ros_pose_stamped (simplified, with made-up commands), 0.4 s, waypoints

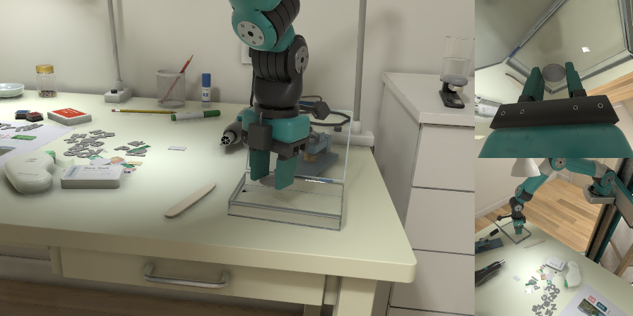R 750 50 790, 0 0 -100, 19 -98 0, 39. Camera 281 -455 1076, 58 74 -35, 79 -61 3
pose: {position: {x: 0.7497, y: 0.0499, z: 0.7902}, orientation: {x: -0.996, y: -0.095, z: -0.001, w: 0.002}}
gripper: {position: 0.0391}

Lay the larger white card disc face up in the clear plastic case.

pose: {position: {x: 0.7471, y: 0.0492, z: 0.7630}, orientation: {x: -0.996, y: -0.095, z: -0.001, w: 0.001}}
gripper: {position: 0.0381}
